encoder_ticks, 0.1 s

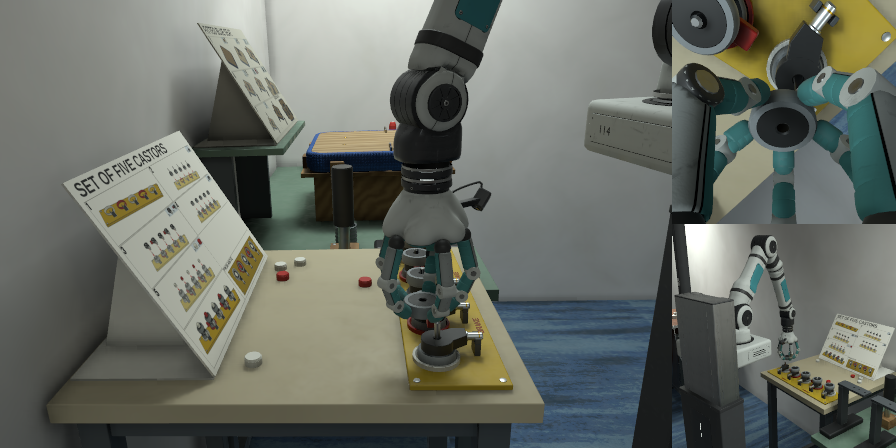R joints -11 33 123 0 24 -51, 479 82 91, 0 0 -100, 47 88 0, 44, tips 0 -30 146, 28 -9 146, 17 24 146, -18 25 146, -29 -10 146. Torso joints 751. Base. Camera 662 682 399, -12 -94 -31, -99 13 -4
1923,2418,3450,2047,2321,1468,44,0,-30,146,28,-9,146,17,24,146,-18,25,146,-29,-10,146,751,0,0,2048

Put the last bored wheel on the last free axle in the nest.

1910,2414,3475,2051,2303,1477,30,0,-23,143,17,-6,141,11,15,142,-12,16,142,-18,-7,142,751,0,0,2048
